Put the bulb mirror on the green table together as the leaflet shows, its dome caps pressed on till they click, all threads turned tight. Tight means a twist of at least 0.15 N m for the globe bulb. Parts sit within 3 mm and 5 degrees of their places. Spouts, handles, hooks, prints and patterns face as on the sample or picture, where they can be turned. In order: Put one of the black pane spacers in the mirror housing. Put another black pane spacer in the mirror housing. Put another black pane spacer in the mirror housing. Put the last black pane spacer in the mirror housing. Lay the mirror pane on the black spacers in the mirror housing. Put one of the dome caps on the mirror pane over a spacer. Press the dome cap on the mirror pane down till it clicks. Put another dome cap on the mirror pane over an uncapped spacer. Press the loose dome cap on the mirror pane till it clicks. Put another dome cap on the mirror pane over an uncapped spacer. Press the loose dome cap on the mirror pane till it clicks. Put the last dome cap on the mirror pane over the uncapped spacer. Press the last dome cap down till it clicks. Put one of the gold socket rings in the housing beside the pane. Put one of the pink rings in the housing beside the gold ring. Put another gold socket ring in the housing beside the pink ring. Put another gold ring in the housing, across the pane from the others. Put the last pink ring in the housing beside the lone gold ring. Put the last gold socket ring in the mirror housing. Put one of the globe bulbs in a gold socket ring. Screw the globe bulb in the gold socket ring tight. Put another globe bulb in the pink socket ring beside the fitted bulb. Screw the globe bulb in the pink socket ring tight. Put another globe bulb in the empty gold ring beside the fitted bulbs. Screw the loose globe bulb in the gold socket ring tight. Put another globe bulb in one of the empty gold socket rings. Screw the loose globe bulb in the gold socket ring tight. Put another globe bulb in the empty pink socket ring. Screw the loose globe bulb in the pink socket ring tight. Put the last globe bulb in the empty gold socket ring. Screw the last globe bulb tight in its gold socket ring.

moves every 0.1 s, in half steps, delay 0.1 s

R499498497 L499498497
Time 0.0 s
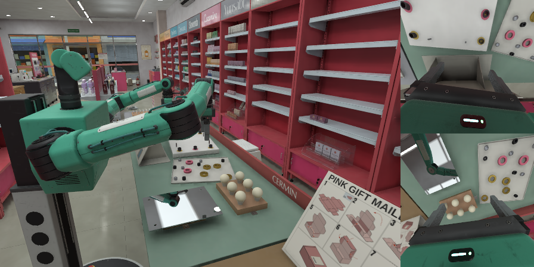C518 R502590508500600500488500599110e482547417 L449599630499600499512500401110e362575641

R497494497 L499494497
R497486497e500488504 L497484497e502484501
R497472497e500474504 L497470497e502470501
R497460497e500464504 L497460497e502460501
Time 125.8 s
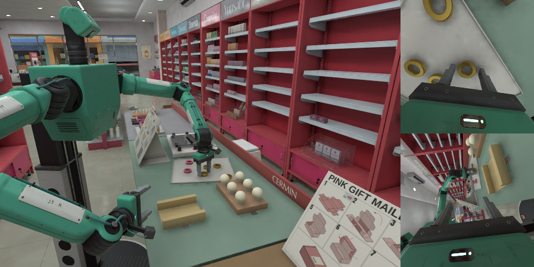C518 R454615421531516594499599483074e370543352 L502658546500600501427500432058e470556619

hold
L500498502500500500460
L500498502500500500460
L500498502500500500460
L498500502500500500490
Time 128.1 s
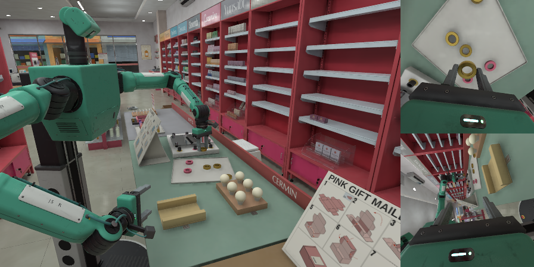C518 R454614421531516594499599483074e370543352 L501632579503600497427500432045e449539650

R498498502 L497502611496500497500e429496558
L497504611499500496500e430498553
L495502611499500496500e433496545
L495500609496500497500
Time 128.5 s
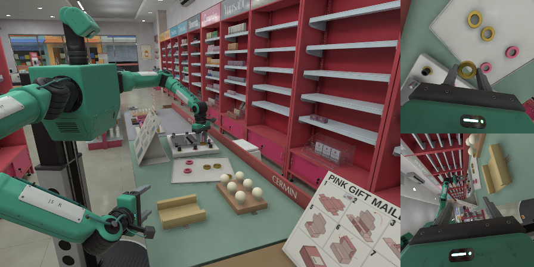C518 R454614421531516594499599483074e370543352 L500632600505600495427500432045e434538662

L497500609496500497500
L497502609498500498500
L497502609497500495500
L497502609
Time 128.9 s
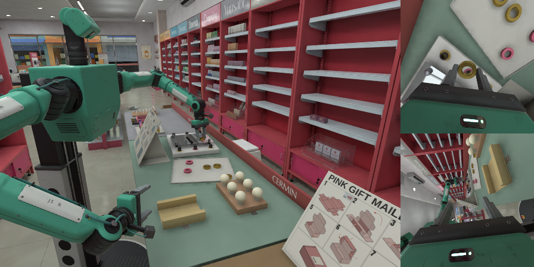C518 R454614421531516594499599483074e370543352 L500633624507599492427500432045e419539669

L497502609499498496500e459498515
L497500607497498495500e465496512
L495500609496500497500e472496509
L495502609496500497500
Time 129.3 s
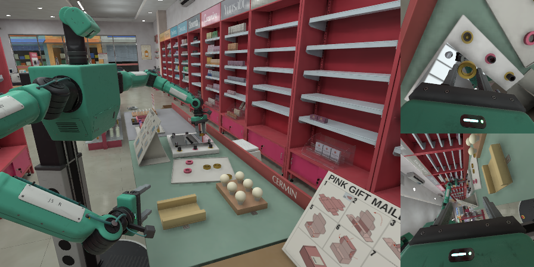C518 R454614422531516594499599483074e370543352 L499633648510599489427500432045e411538672

L497500609497500495500
L497500609
L495500609498500498500
L495502607496500497500
